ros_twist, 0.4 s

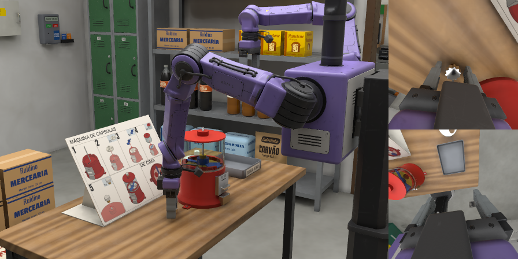R 463 -312 1183, 0 0 -100, 0 -100 0, 94. L 483 197 779, 0 0 -100, 50 -87 0, 55. Base. Camera -351 1366 1420, 52 -82 -25, -84 -54 0

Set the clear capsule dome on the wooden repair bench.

right_twist: {linear: {x: 0.000, y: 0.000, z: 0.000}, angular: {x: 0.00, y: 0.00, z: 0.00}}
right_gripper: {position: 0.094}
left_twist: {linear: {x: 0.002, y: -0.002, z: 0.019}, angular: {x: 0.00, y: 0.00, z: 0.00}}
left_gripper: {position: 0.070}
cmd_vel: {linear: {x: 0.000, y: 0.000}, angular: {z: 0.000}}
